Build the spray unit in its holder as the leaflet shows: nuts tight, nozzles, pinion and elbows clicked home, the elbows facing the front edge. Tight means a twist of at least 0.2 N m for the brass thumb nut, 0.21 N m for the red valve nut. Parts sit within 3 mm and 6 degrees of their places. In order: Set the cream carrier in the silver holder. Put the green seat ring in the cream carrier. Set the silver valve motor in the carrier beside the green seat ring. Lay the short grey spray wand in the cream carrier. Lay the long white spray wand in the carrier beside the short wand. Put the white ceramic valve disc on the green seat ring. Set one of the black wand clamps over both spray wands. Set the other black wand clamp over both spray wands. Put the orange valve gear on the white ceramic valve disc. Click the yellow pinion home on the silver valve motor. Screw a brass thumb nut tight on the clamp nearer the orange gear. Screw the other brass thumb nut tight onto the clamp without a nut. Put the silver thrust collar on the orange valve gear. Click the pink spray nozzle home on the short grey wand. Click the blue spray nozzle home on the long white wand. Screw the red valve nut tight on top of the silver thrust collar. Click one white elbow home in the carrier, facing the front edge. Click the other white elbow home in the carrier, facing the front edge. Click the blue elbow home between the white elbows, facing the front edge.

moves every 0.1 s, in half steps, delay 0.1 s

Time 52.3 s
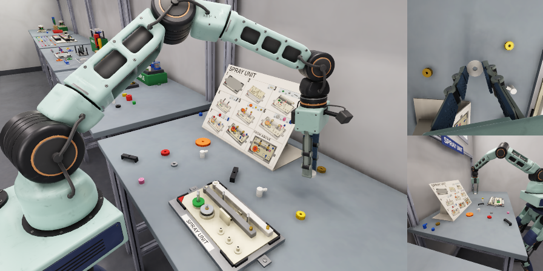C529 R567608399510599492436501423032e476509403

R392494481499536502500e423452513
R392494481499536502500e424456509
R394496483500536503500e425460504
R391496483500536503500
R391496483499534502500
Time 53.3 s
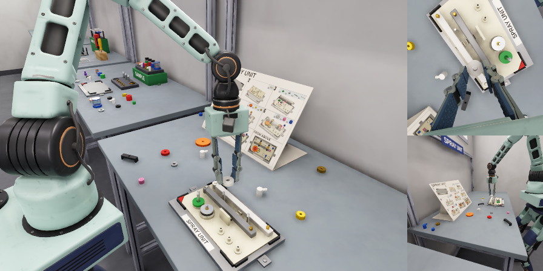C529 R507606389503599489402501479032e433485400

R430512487499520502500
R458522493499510502500
R484516497
hold
R500500500
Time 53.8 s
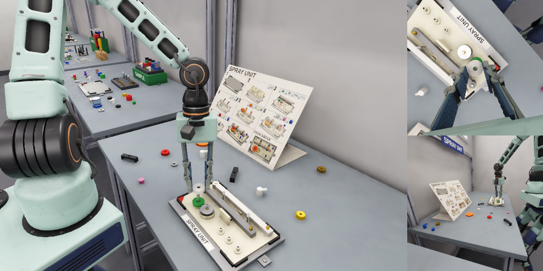C529 R491609386501599488400500495032e422483398

hold
hold
hold
R498500499
R497502500
R499508502
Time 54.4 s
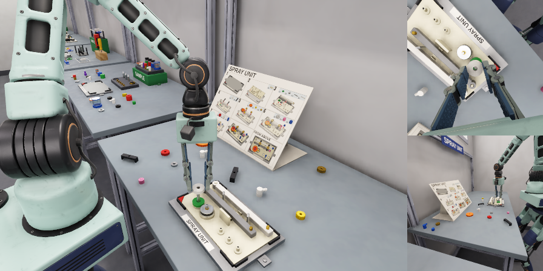C529 R491609386501599488400500495032e422483398

R500514500
R500522500
R500528500
R500530500
R500530500
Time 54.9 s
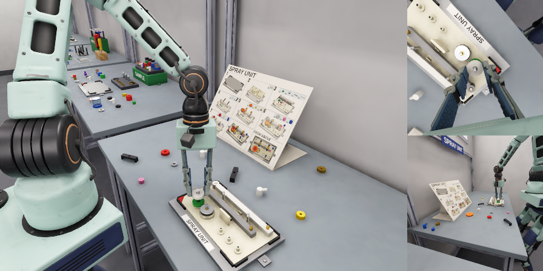C529 R491614386501599487400500495032e425485401

R500526500
R501518498
R500508500
R500506500
hold
hold
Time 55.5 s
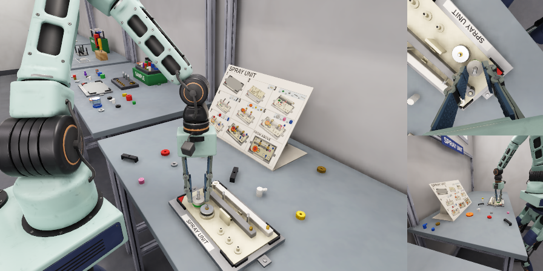C529 R491619386501599487400500495032e429487403

R500506500502500501513
hold
R500506500501500498500
hold
hold
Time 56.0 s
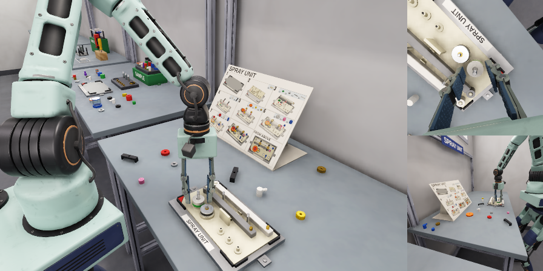C529 R491620386501599488400500495046e430487403

hold
R500488500
R500466500
R511450512500504500500
R528448535503512500500
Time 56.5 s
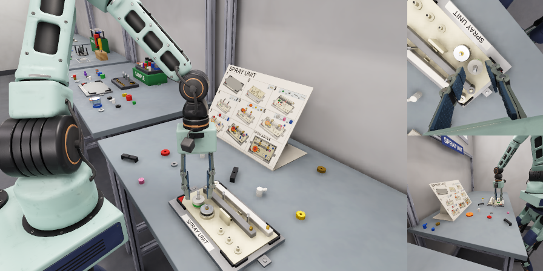C529 R491615386501599488400500495046e427485401

R548462557504518501487
R561484573507524501500
R569502583508526499500
R569508583510526498500
R567508581510526498500
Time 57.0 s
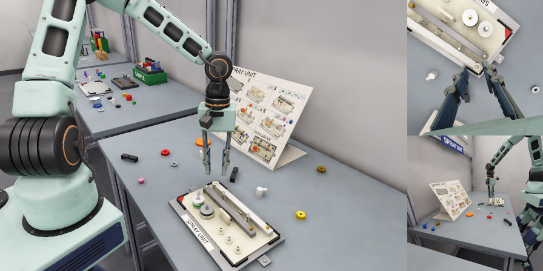C529 R505609404499600494401500515033e430490407

R566510580510526498500e539548541
R555516565508520497500
R537524543505510497500
R519522521
hold
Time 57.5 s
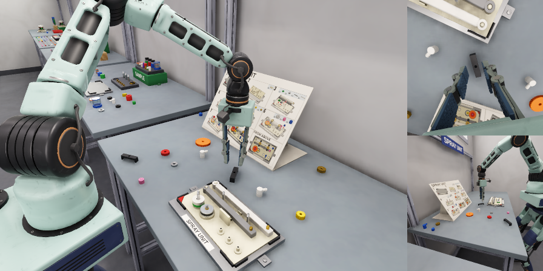C529 R519613420500600500405500531033e440502417

R500502503
hold
hold
R502514504
R503530508
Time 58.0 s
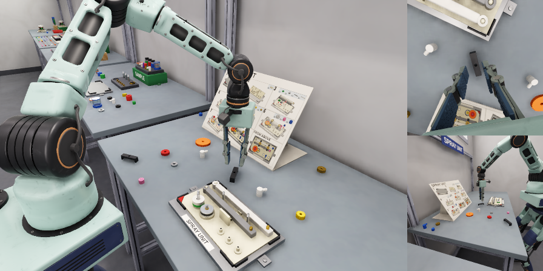C529 R519614421500600500405500531033e441503418

R503540508
R503540505
R502534504
R500526503
R500514500
